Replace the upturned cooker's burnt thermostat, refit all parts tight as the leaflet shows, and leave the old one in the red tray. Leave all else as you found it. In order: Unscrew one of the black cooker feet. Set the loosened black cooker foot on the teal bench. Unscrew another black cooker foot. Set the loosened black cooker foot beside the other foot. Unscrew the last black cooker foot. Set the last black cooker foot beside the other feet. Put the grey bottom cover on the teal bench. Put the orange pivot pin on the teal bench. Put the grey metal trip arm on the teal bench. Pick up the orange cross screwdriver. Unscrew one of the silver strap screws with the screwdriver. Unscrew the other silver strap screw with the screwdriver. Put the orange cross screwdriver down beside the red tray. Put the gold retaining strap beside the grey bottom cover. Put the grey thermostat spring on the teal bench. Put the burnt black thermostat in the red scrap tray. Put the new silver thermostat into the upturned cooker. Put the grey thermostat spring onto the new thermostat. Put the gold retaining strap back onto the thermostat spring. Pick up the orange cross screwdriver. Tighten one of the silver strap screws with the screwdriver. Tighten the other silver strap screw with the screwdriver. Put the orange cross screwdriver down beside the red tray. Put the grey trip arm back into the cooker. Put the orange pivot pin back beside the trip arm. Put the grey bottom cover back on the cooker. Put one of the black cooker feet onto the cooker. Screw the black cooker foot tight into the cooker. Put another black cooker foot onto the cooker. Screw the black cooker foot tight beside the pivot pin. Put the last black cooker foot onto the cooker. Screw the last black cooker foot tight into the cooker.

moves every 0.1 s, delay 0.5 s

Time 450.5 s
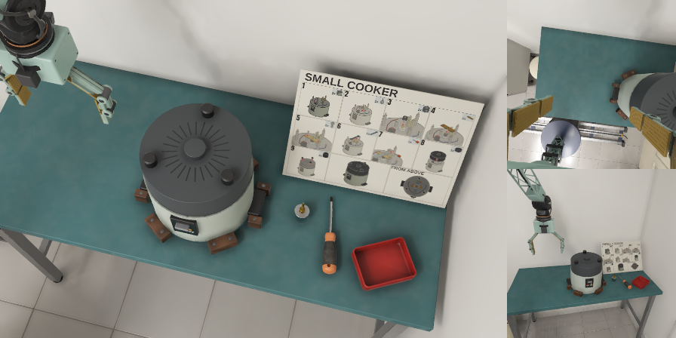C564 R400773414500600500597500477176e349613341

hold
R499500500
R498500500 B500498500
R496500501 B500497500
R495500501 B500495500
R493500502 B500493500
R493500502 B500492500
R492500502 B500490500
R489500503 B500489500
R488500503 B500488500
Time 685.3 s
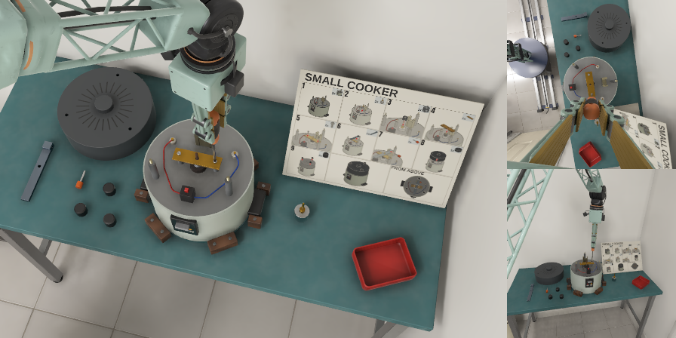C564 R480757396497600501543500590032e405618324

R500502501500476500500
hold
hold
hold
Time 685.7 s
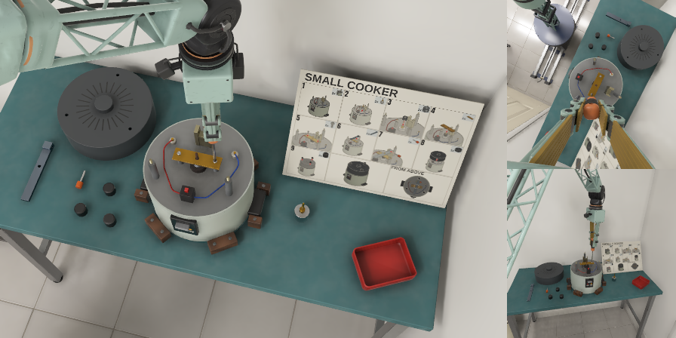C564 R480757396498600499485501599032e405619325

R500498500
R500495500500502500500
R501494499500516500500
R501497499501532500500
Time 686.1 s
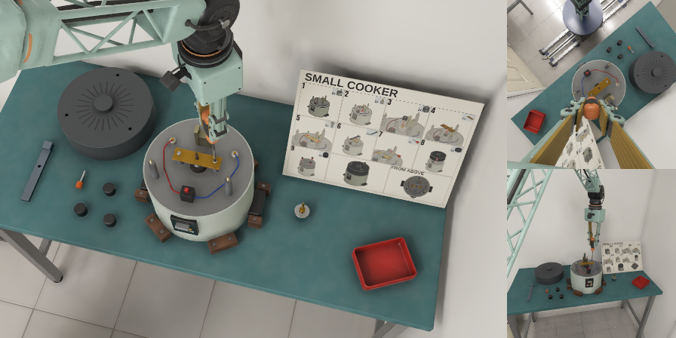C564 R480757397499600498451501587032e405619326

R501500499501539500500
R500500498500539500500
R500499498500539500500
R500499498500540500500
R500499499500540500500
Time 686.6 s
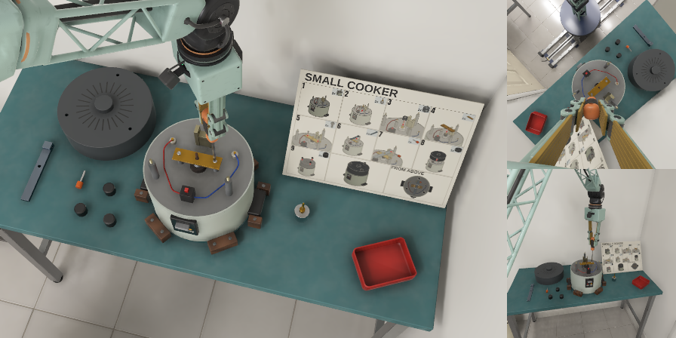C564 R480755397499600498460501591032e404619325

R499500499500540500500
R499500499500540500500
R499500499500539500500
R499500499500540500500
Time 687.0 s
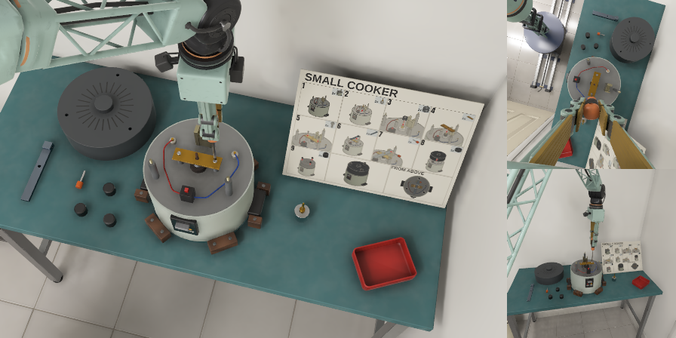C564 R480755396498600500517500599032e404618324

R498500499500540500500
R498500500500540500500
R499500500500540500500
R499500500500540500500
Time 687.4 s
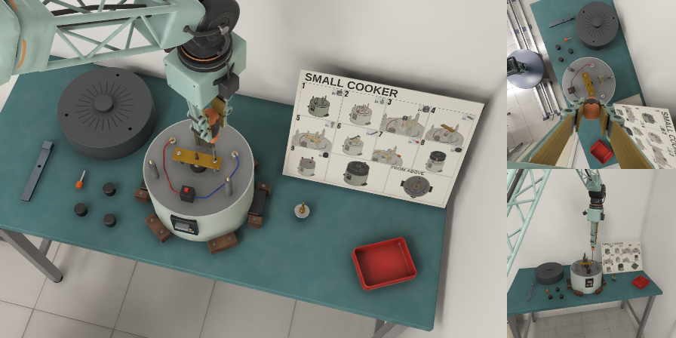C564 R480755395499600501570500571032e404617323

R498499500501540500500
R498499500501540500500
R499500500500540500500
R500500501500540500500
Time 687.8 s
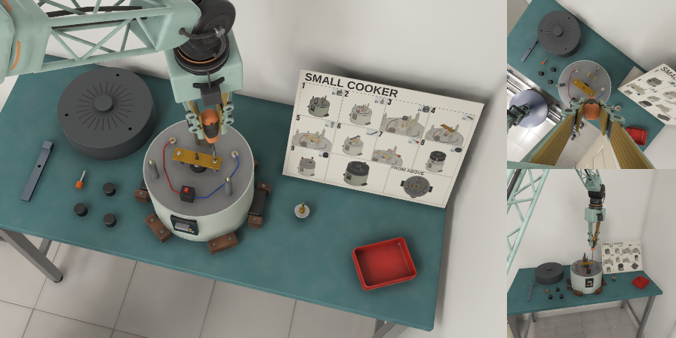C564 R479755395500600502598500519032e403616322

R499500502500540500500
R499499502500540500500
R499499502500540500500
R499500501500539500500
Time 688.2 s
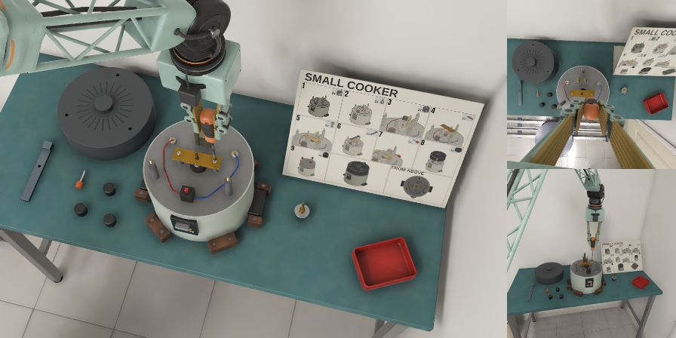C564 R478755395501600503592500460032e402615322

R499500501500539500500
R500500501501540500500
R500500502500540500500
R500500501500540500500
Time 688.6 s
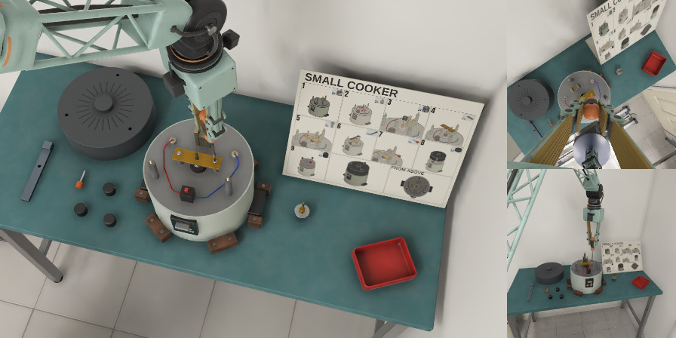C564 R478755396502600502553500415032e401615322

R500500501500540500500
R501500501500540500500
R501500502501540500500
R501500502500540500500
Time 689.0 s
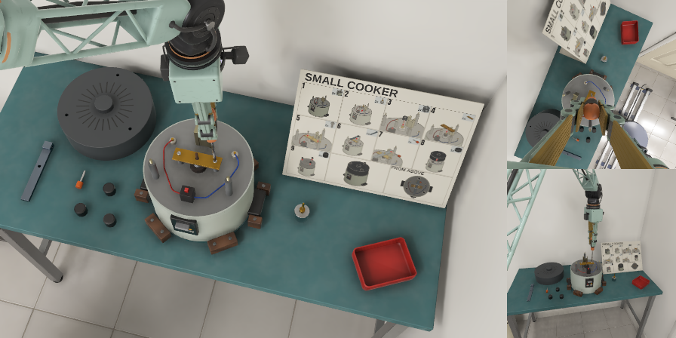C564 R478755396503600500496500400032e401616323

R501499500500537500500
R501500500500524500500
hold
hold
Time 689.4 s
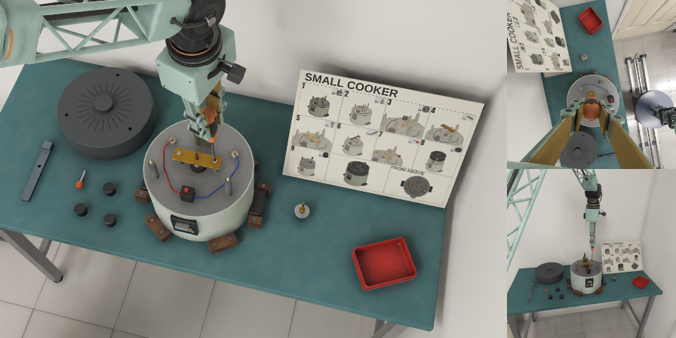C564 R478755397503600499441501420032e401616324

hold
R500500501
R500501501
R500504501500501500500
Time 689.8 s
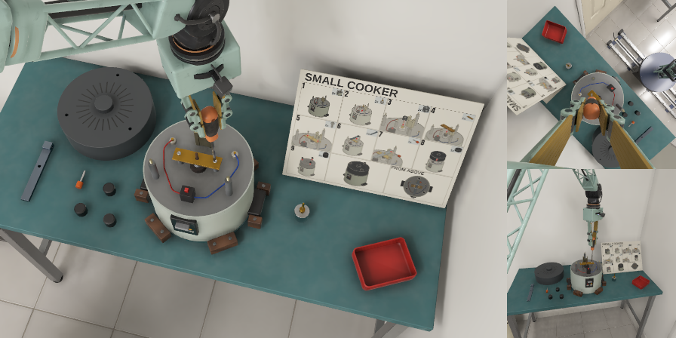C564 R478755397502600498409500458032e402617325

R500506500500498500500
R499505500500483500500
R499502499500468500500
R499502499500461500500
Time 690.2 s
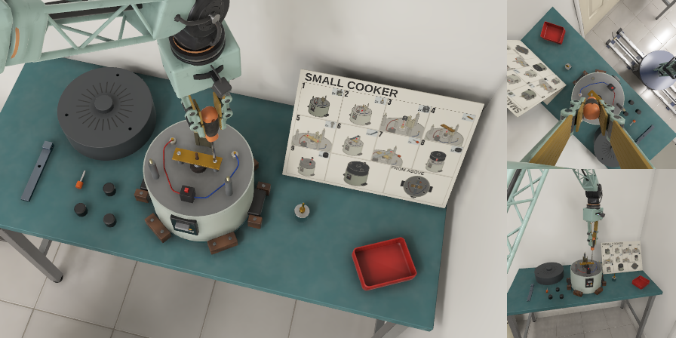C564 R479756397502600498409501459032e402617325

R499502499500460500500
R499502499499459500500
R499502498500459500500
R500502498500460500500
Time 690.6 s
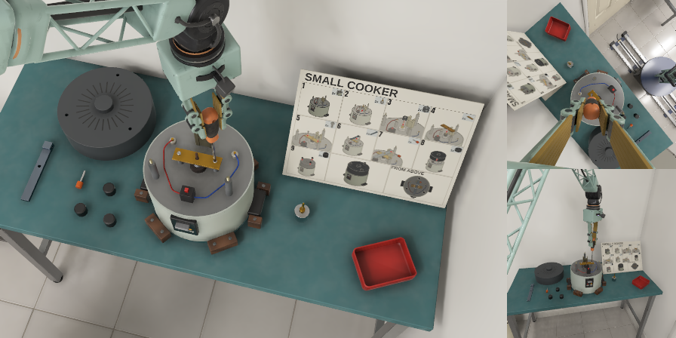C564 R478757397502600498417501445032e402618326

R500502498500460500500
R500502499499459500500
R501502499499459499500
R501502499499459499500
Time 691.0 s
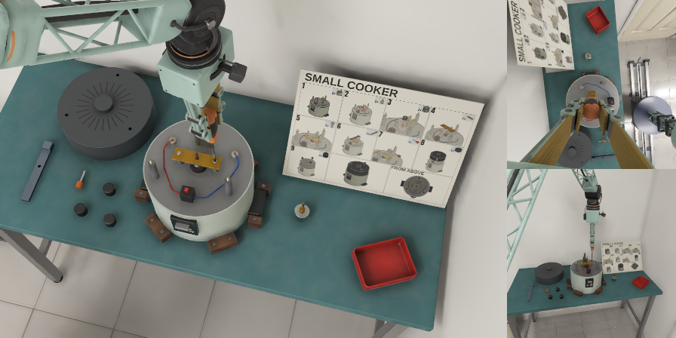C564 R478757397503600500462501407032e401617325

R501502499499459500500
R501502499499459500500
R501502498500460500500
R501502499500460499500
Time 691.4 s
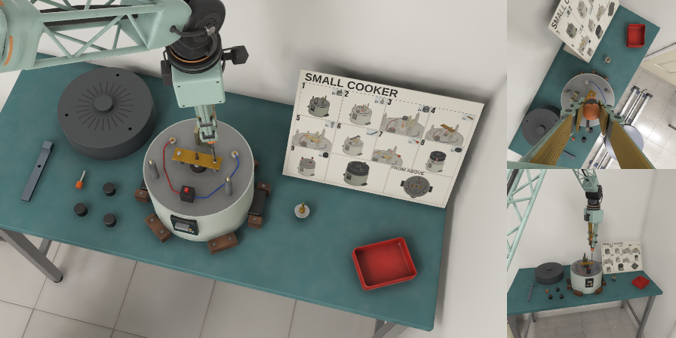C564 R478757396502600501521501402032e401616323

R502502499499459500500
R502502500499459500500
R502502499500459500500
R502502499501460500500
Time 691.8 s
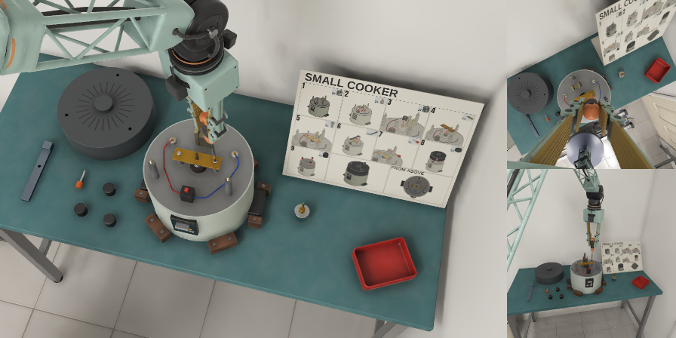C564 R478757396501600502573501431032e402616323

R502502500500460499500
R502502501500459499500
R501502501500459499500
R501502500500459499500
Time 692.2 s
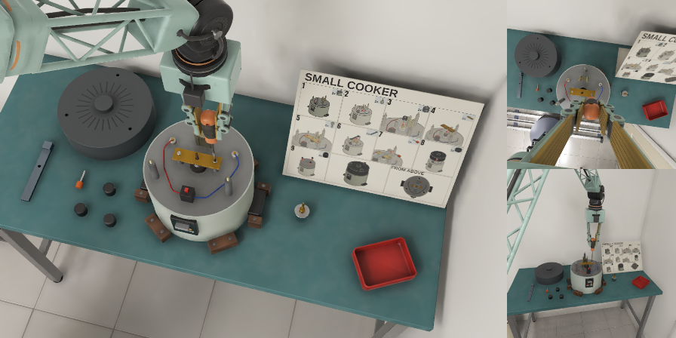C564 R479757395500600502599501484032e403616323

R501502501500459500500
R502502501500459500500
R501502501500460500500
R500502501501460499500
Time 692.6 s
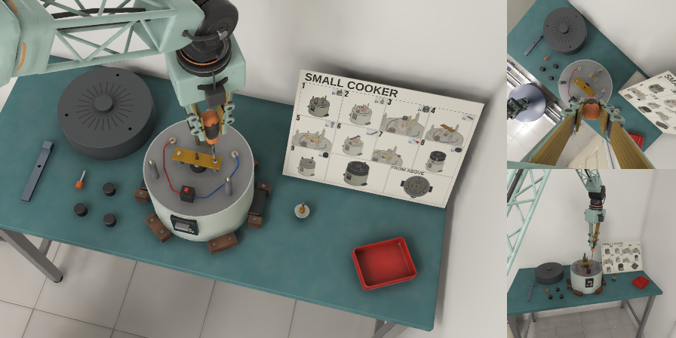C564 R479757395498600502590501543032e404617323

R500502502500459499500
R501502502500459500500
R501502502500459500500
R500502501501460500500
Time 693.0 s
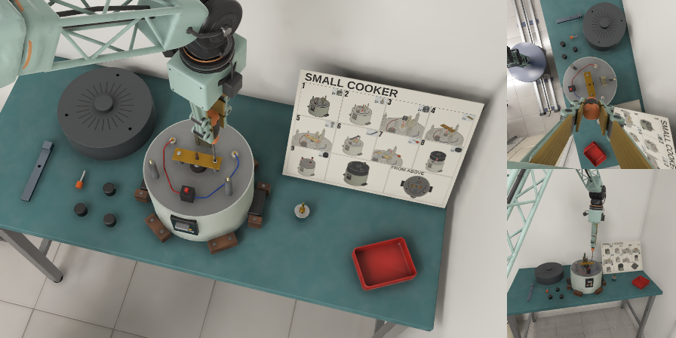C564 R480757396497600500550501587032e405618324

R499502501501462500500
R500502501500476500500
hold
hold
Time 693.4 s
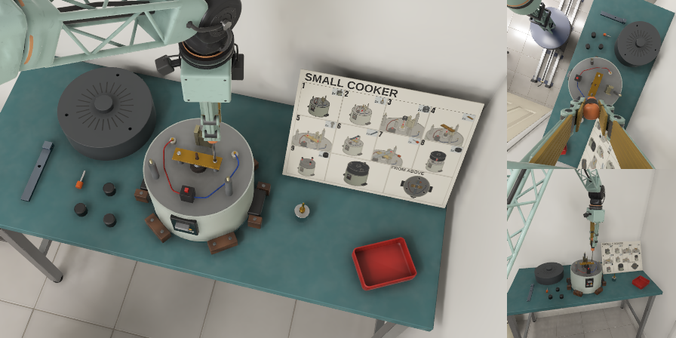C564 R480757396498600499492501600032e405619325

hold
R500498500
R500495500500502500500
R500494499500516500500
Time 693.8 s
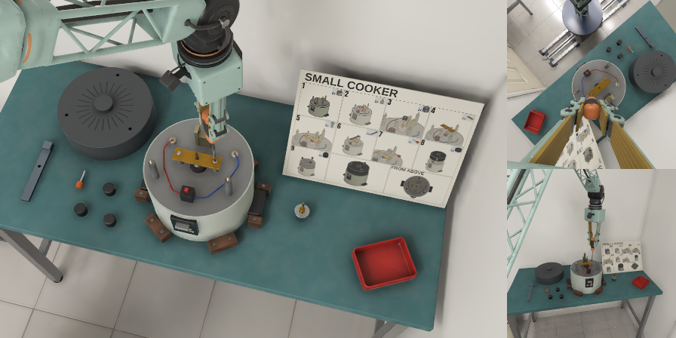C564 R480757397499600498451501587032e404619326

R501497499501531500500
R501500499501538500500
R500500499500539501500
R500499498500539500500
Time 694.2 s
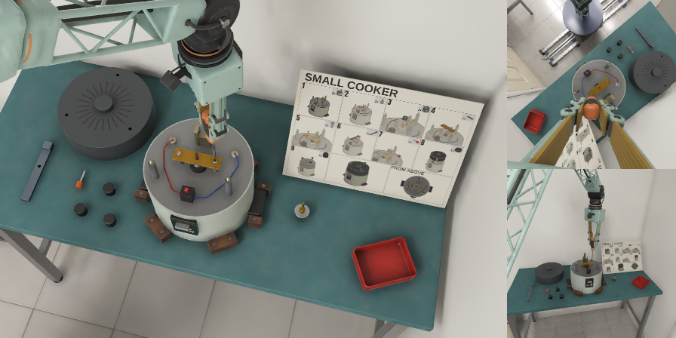C564 R480756397499600498451501587032e404619325

R500499498500539500500
R499499498500538500500
R500500499500539500500
R499500499500539500500
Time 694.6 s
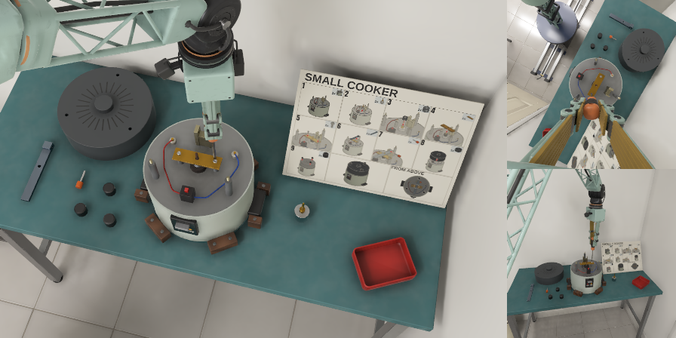C564 R480755396498600500494500600032e404618324

R499500499500539500500
R499500499500539500500
R499500500500539500500
R498500500500539500500
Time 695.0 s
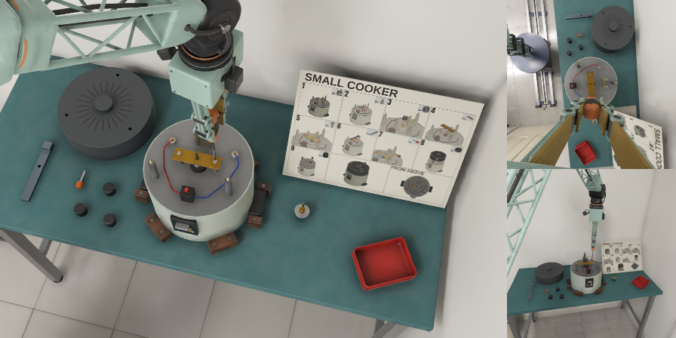C564 R480755396498600501550500587032e404618323

R498500500500539500500
R499500500500539500500
R499499500500539500500
R498499500500539500500
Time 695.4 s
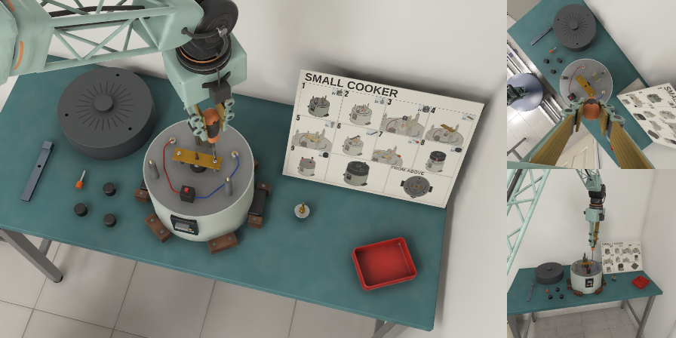C564 R479755395499600502590500544032e403617322

R498500500500539500500
R499500500500539500500
R500500501501539500500
R499499501501539500500
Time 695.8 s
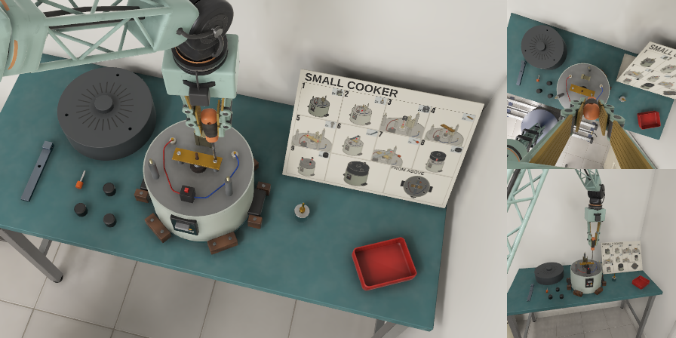C564 R479755395500600502599500487032e402616322

R499499501500537500500
R499499501500523500500
R500500501500508500500
hold
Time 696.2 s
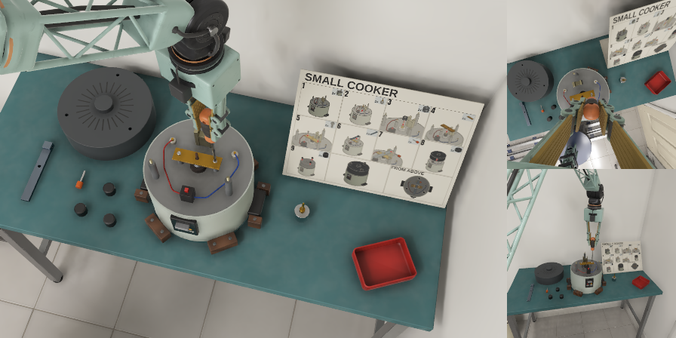C564 R478755395502600502575500434032e401615322

hold
R500500500500500500500
R500501500
R500504500
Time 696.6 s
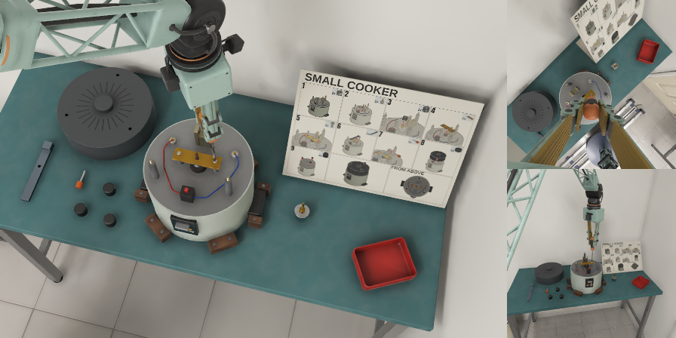C564 R478755396502600502541500409032e401615322

R500506500500498500500
R500505499500484500500
R501502498500469500500
R501502499500462500500
R501502499499460499500
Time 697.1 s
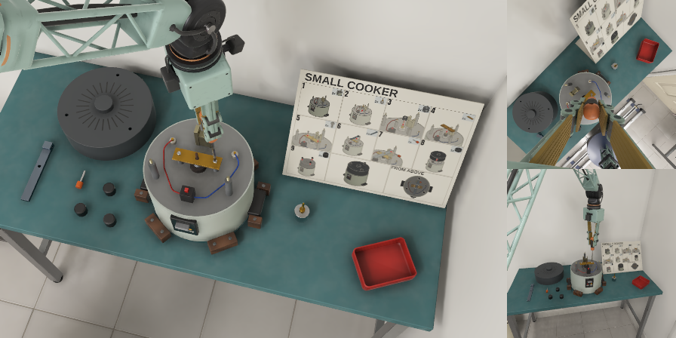C564 R478756396502600502541500409032e401615322

R501502499499460499500
R502502499500460499500
R502502499500460500500
R502502499500461500500
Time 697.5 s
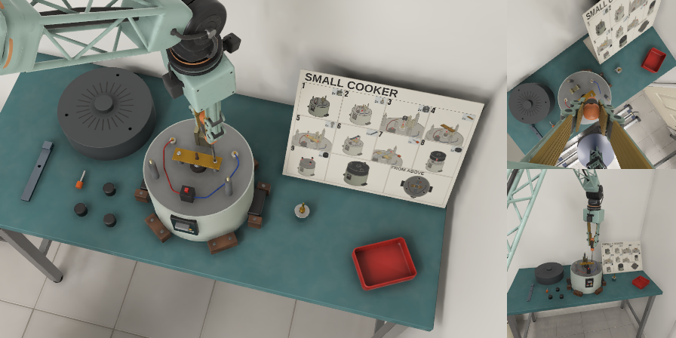C564 R478757396502600503561501420032e401615322

R502502500499461499500
R502502500499460499500
R501502500500460499500
R501502500500460499500
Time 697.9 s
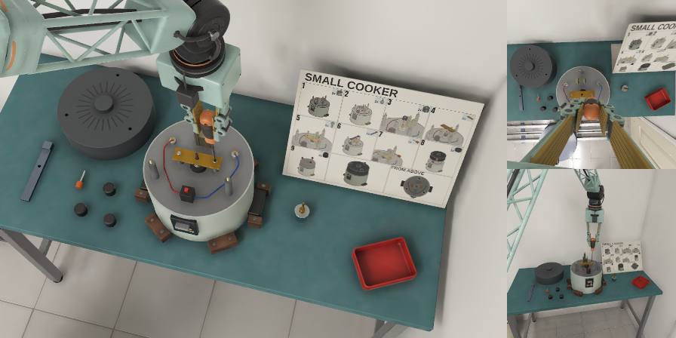C564 R478757395500600503595500468032e402616322

R501502501500461500500
R501502502499461500500
R501502501500460499500
R501502501500460499500
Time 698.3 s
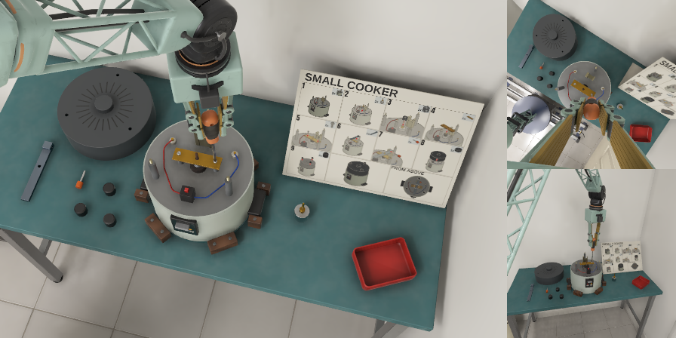C564 R479757395499600502597501526032e404617322

R501502501500461499500
R500502502500461500500
R500502501500460499500
R500502501500460499500
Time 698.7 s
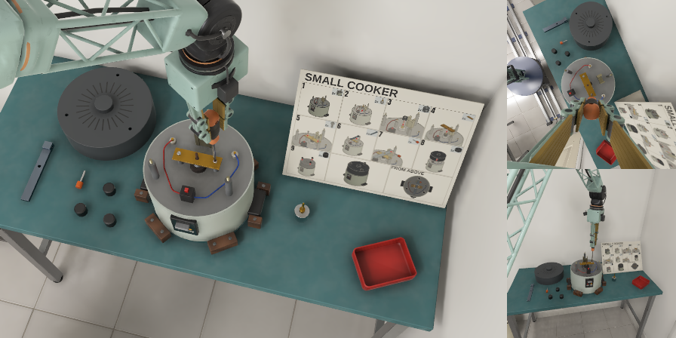C564 R480757396497600501566501575032e405618323

R500502501500460500500
R500502501500463500500
R500502501500477500500
hold
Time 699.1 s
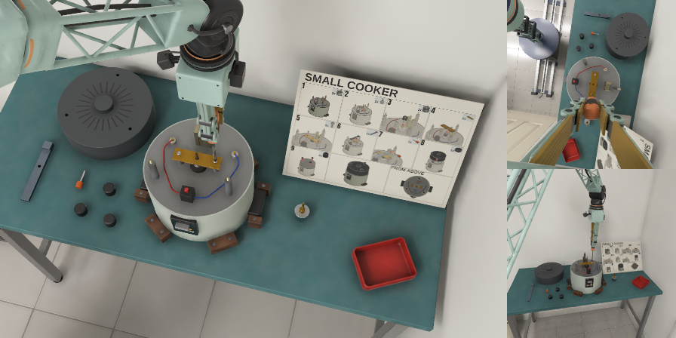C564 R480757396497600500513501599032e405619325

R500502500500499500500
hold
R500501500
R500494500
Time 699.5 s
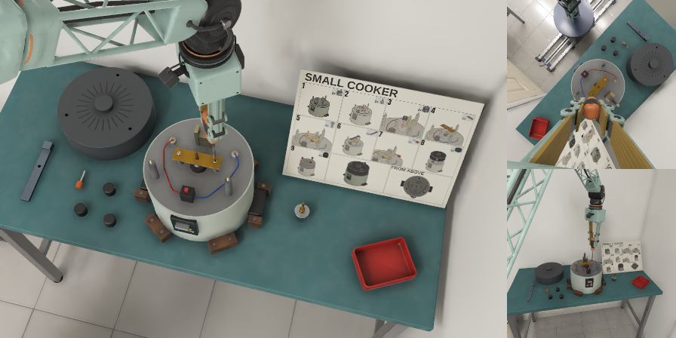C564 R480757397498600498457501590032e405619325

R500484500
R499470500
R501461499501502500500
R507461495503510501500
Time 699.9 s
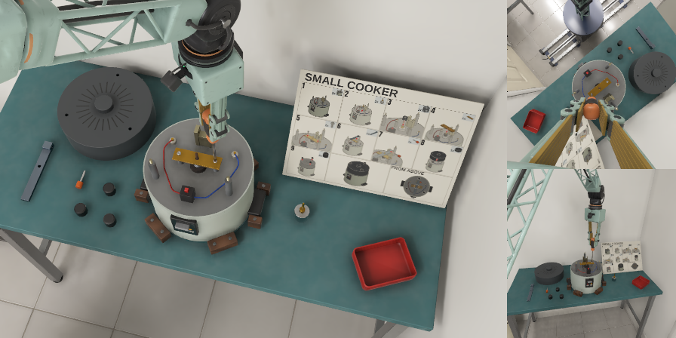C564 R480757397498600498450501587032e405619326

R515467491506519503500
R522478487508526506500
R525487484508530508500
R527494483507531509500
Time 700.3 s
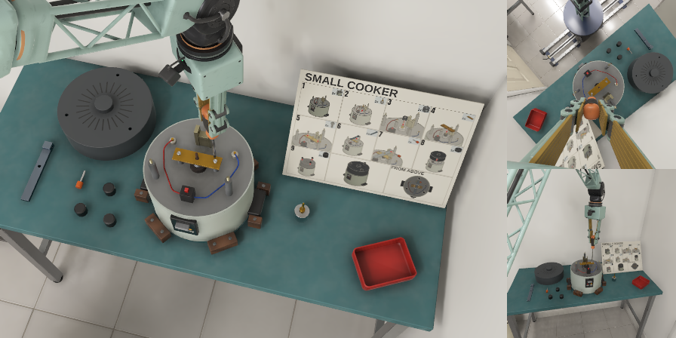C564 R480750397499600499451501587032e403617324

R527496483506531509500
R527497483506530509500
R527498483506530510500
R528500483506530511500
